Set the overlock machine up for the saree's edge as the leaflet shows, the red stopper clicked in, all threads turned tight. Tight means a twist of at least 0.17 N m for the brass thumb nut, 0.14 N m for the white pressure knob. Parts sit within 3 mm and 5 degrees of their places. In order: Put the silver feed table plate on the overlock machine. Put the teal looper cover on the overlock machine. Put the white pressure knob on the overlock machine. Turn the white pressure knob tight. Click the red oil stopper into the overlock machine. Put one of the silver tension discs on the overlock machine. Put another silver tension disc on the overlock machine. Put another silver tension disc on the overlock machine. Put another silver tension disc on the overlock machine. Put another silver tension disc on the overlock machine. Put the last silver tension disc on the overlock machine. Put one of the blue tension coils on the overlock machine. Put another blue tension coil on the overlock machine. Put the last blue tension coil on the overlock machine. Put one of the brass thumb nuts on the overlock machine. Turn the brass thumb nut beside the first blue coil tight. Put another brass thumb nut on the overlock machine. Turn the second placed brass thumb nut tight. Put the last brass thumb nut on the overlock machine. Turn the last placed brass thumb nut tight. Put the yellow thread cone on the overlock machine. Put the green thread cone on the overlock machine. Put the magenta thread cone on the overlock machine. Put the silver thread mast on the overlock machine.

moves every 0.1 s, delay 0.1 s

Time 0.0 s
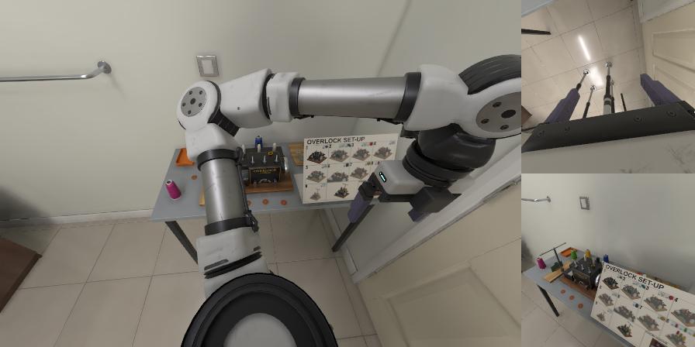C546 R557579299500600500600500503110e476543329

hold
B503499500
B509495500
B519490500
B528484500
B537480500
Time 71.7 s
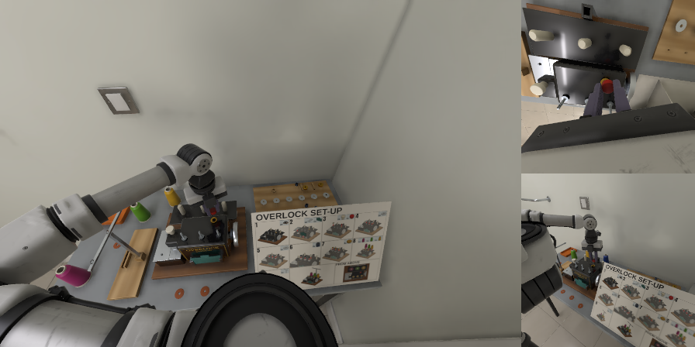C546 R457634333501600501588499548019e410564257

R498503499
hold
hold
R502506497
R503511494
R502513495
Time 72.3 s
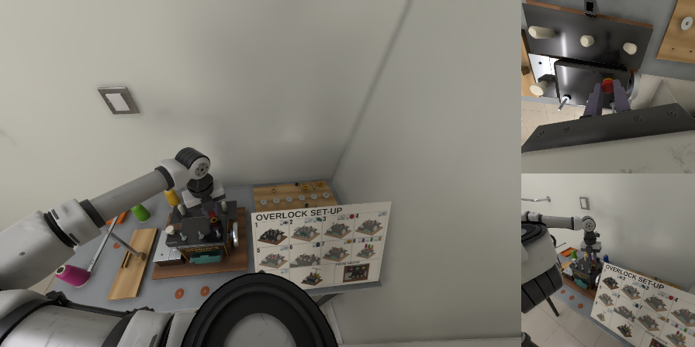C546 R457637332500600500588500548019e410565256

R501511497
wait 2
R500500500
hold
R500501500
R500504500
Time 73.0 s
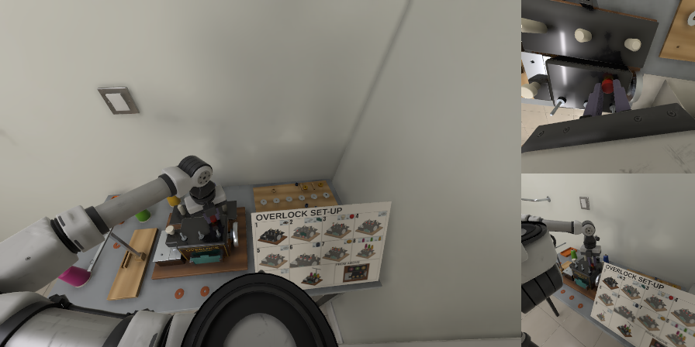C546 R458640331500600500588500548019e410567256

R500506500
R500507500
R500510500
hold
hold
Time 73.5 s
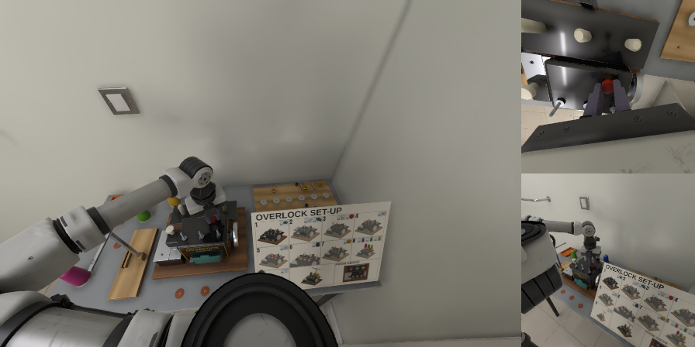C546 R458641332500600501588500548019e410568257

R500506499
R500502500
R500499500
R500497500
R500496500
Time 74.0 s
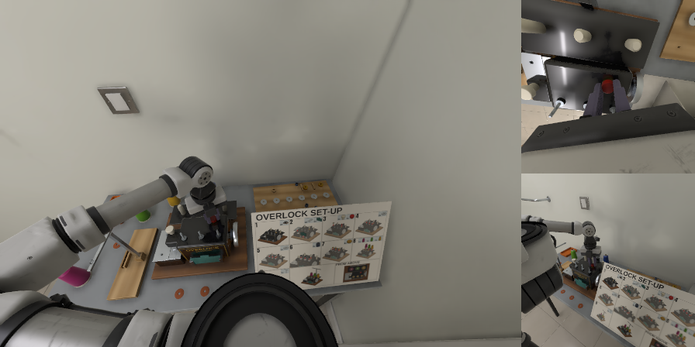C546 R458641331500600500588500548019e410567256

hold
hold
R500498500
R500499500500500500514
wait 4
R500500499
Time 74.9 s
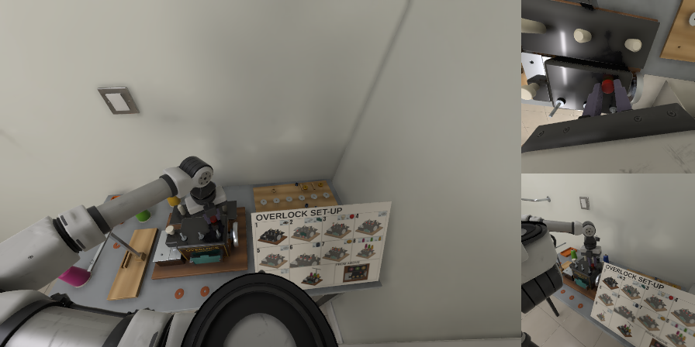C546 R458640331500600500588500548034e410567257

hold
hold
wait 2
R502489502500500500508e500499501
R506479506
R519484517
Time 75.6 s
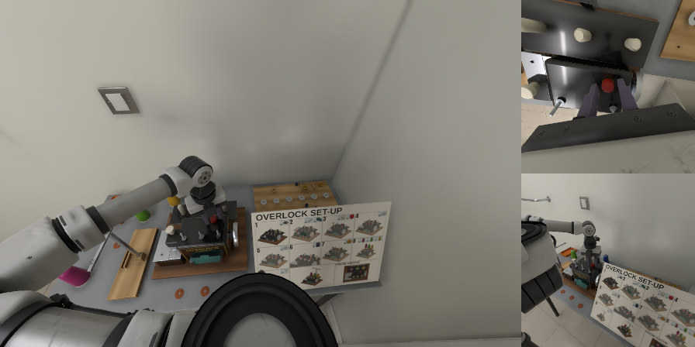C546 R458638332500600500588500548033e410566258

R532496529
R539505536
R539511536
R536519533
R533527531
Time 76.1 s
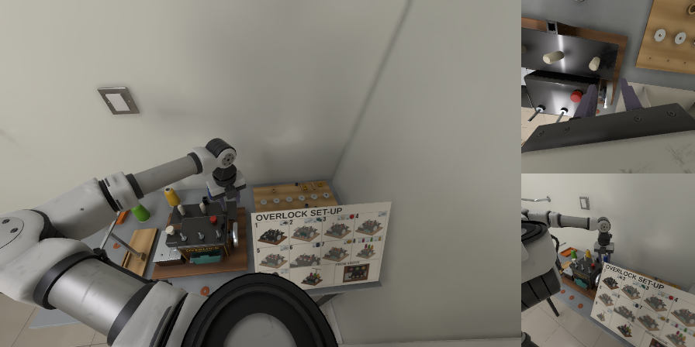C546 R475638348500600500588500548041e417568285

R532532529
R531534528
R531534528501500500500
R529534528
R527531525
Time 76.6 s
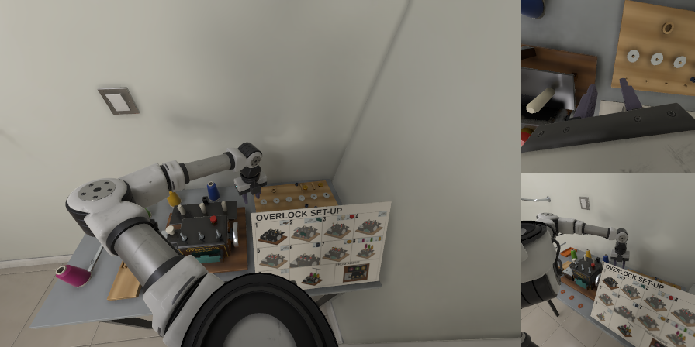C546 R494657365500600500588500548041e429579307

R523526521
R516518516
R510512510
R505506505
hold
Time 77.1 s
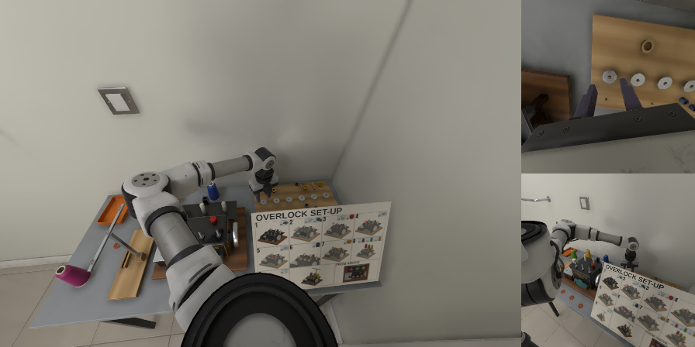C546 R502666373500600500588500548041e437585315

hold
hold
R499509500
R499518501
R499520500
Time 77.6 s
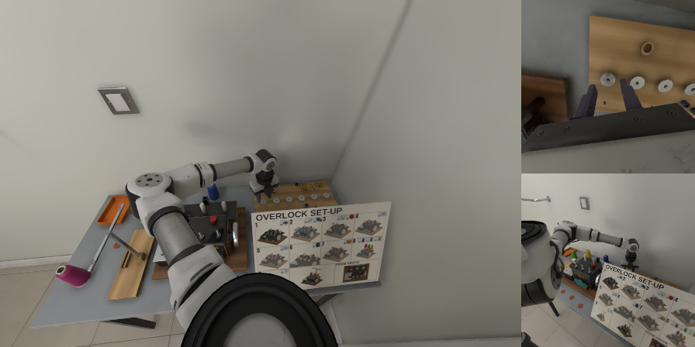C546 R501671373501600500588500548041e437587315

R499516500
R500509500
hold
hold
R500500500500500501460
hold
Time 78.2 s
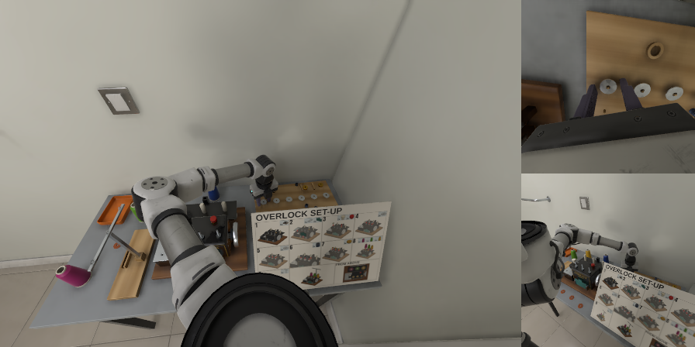C546 R501674373500600500588500548041e438589316

hold
hold
hold
hold
hold
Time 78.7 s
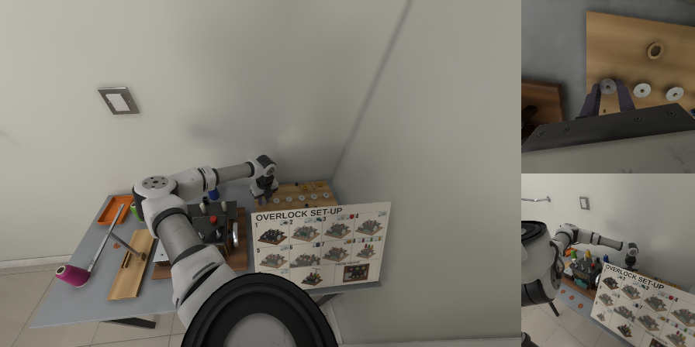C546 R501674373500600500588500548028e438589316

hold
R499487499
R496474496
R486466488
R475465480e474481474
R469465474
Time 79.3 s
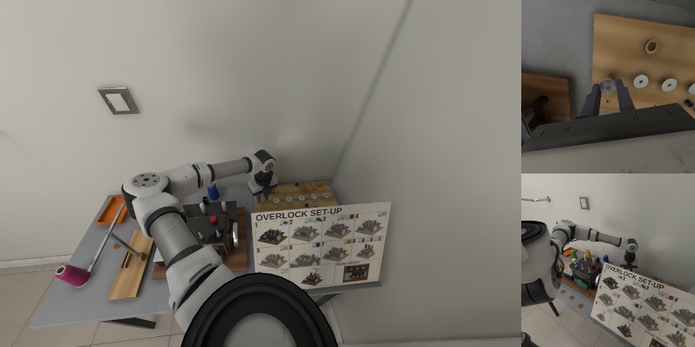C546 R497663369499600500588500548028e431581309

R467465473
R467465473
R467466473
R467467472
R465469471499500499500
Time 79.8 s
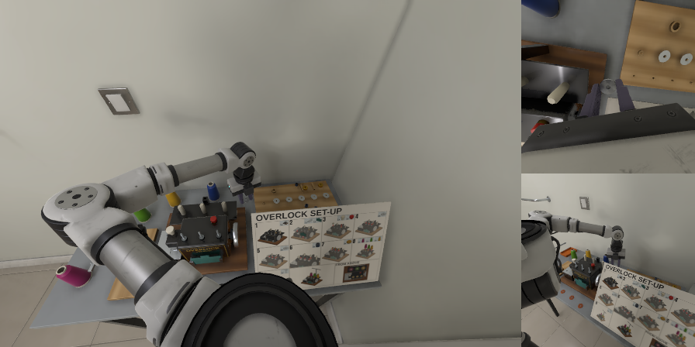C546 R480645355499600501588500548028e418569288

R463475469
R461481468
R460486467e487495445
R459488466
R459489466
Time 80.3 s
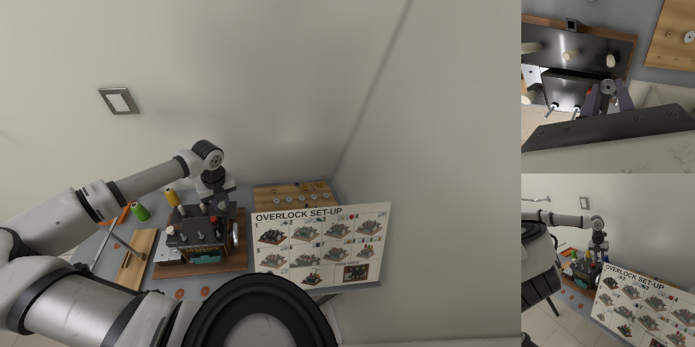C546 R458633335500600501588499548028e410564259

R459490466
R461491468
R464493470
R471495476
R480497484
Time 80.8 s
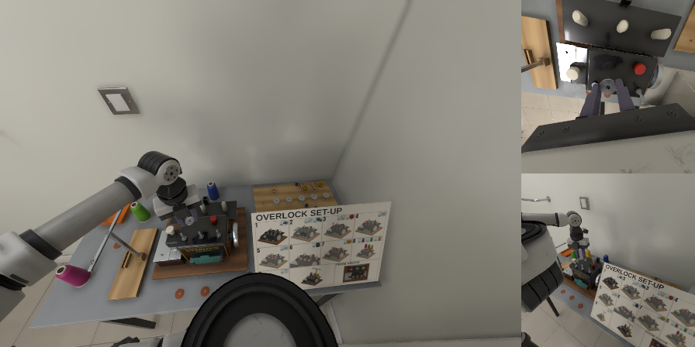C546 R439629320500600500588500548028e412563233

R489499492
hold
hold
hold
hold
R503507496
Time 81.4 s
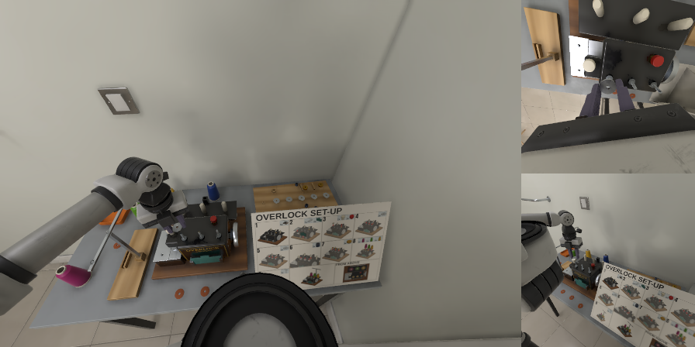C546 R436628317500600500588500548028e412563230

R505514493
R504515494
R502514497
R501517499
R500520499
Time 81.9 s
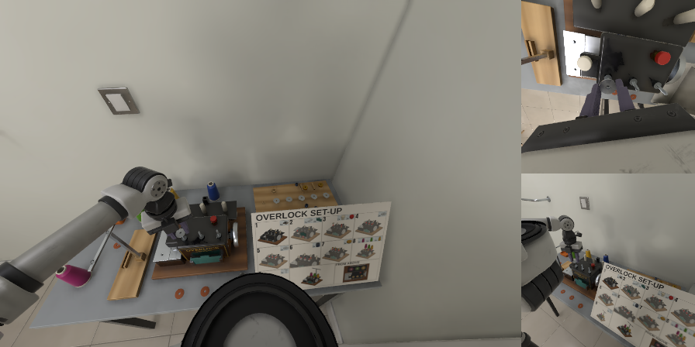C546 R437636314500600500588500548028e412566229

R500518500
R500513500
R500507500
hold
hold
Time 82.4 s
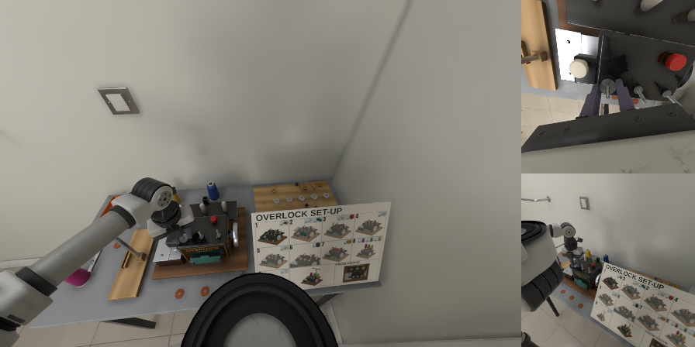C546 R437642314500600500588500548028e412569230

R500500500500500500513
hold
hold
hold
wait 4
R501487501
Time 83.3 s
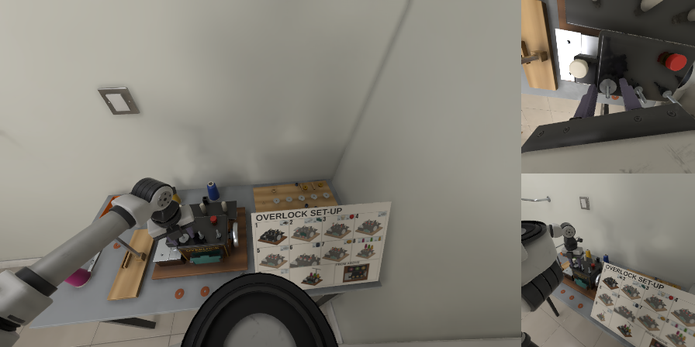C546 R437642314500600500588500548041e412569230

R504474503
R516469512
R529473522
R539485529
R543498532
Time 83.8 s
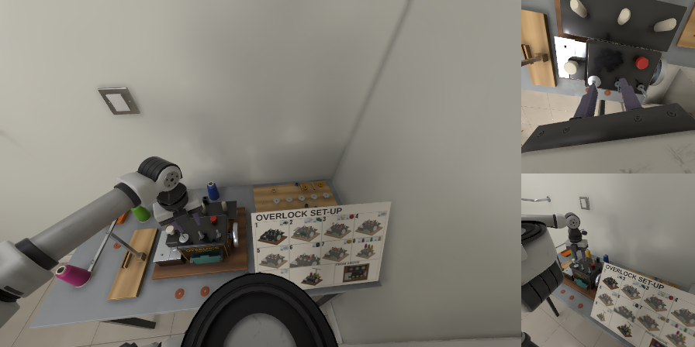C546 R450629324500600500588500548041e411562242

R545508534
R545513534
R544515533
R544515532
R544517532
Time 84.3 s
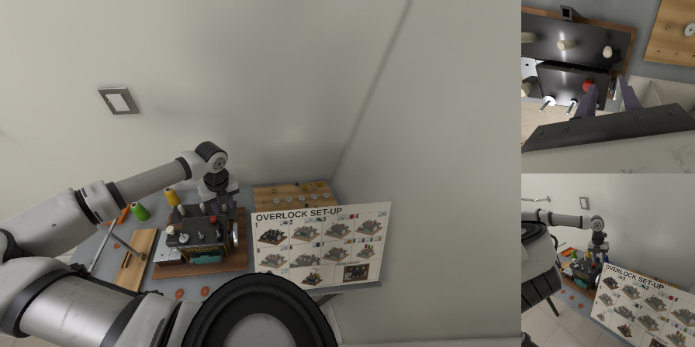C546 R471636341500600500588500548041e413564274

R543520532
R541523531
R540526530
R539528529
R539529529
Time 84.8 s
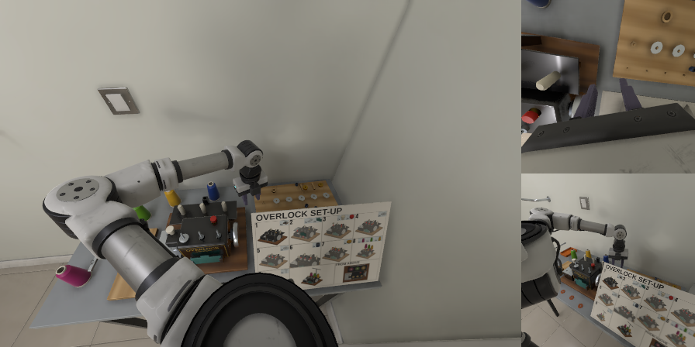C546 R493649358500600499588500548041e426572302

R539529529501500500500
R538529528
R535526526
R530523523
R522517517
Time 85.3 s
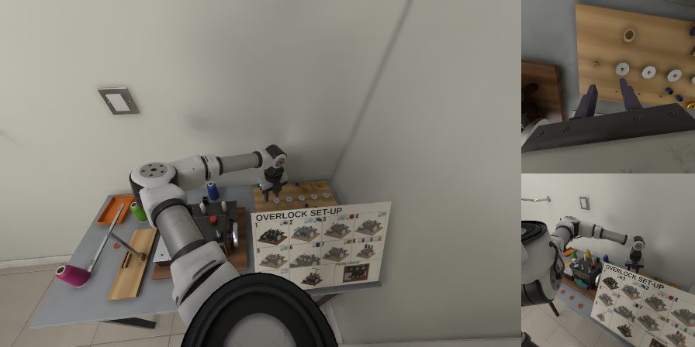C546 R513663372500600499588500548041e443582321

R514511511
R506504506
hold
hold
hold
R500510499
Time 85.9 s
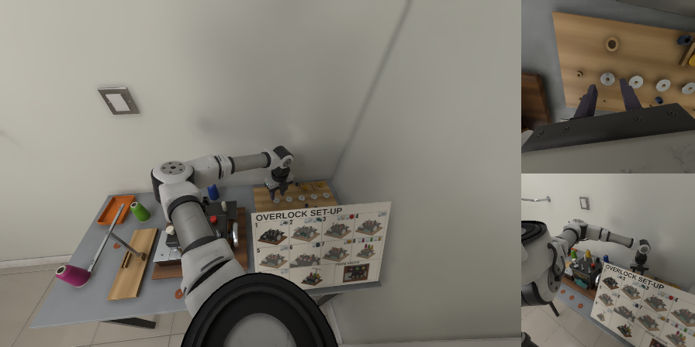C546 R516666375500600500588500548041e447584323

R499520499e502514500
R499522499
R499516500
R500509500
hold
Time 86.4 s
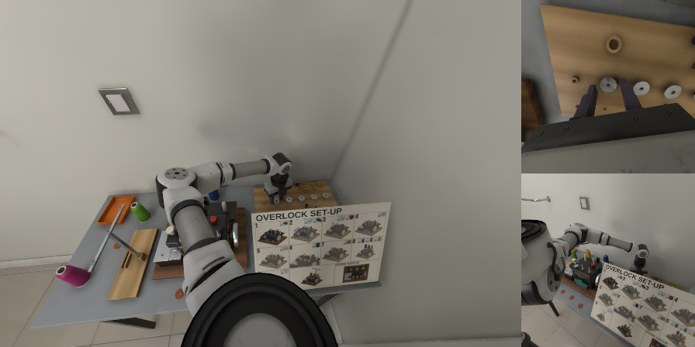C546 R516675375500600500588500548041e448590323

hold
R500500500500500500460
hold
hold
hold
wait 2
